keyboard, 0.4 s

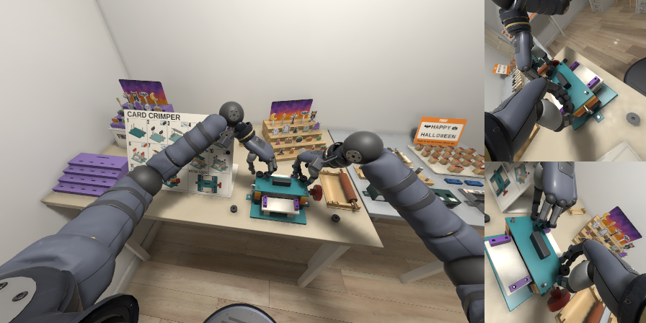R 206 411 371, 1 100 -1, -42 1 91, 26, tips 15 26 124, 24 66 125, 5 67 124, -10 40 59, -22 40 54. L 62 409 396, -1 100 0, -95 -1 31, 29, tips 15 -24 124, 24 -69 125, 6 -67 124, -9 -40 60, -22 -39 54. Base. Camera 522, 0 67 74, 100 0 0

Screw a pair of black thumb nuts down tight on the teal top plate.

R> d1 r1 s2 q49 z2 thumb 0 1 0 index 0 1 1 middle 1 0 1 ring 0 0 6 little 1 -2 4 L> a1 q49 thumb 1 -3 1 index 0 1 0 middle 0 1 1 ring -1 0 4 little 0 0 4
